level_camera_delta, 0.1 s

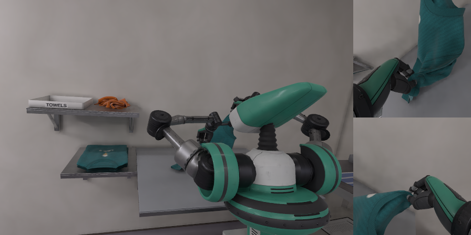R 415 192 1312, -9 90 42, -19 -43 88, 0, tips 20 45 122, 24 61 127, 3 55 125, -13 50 122, -27 52 109. L 207 362 1103, -3 99 10, 20 10 -97, 2, tips 16 -41 123, 21 -59 126, 4 -57 125, -13 -53 122, -27 -53 109. Base. Camera 1354, 2 19 98, 100 -9 0

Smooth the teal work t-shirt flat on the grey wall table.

R520498486498500500500t499525487i496478491m501491495r500500500l500500500 L477475489502500501498t503472486i499519492m501510496r500501500 B500500500
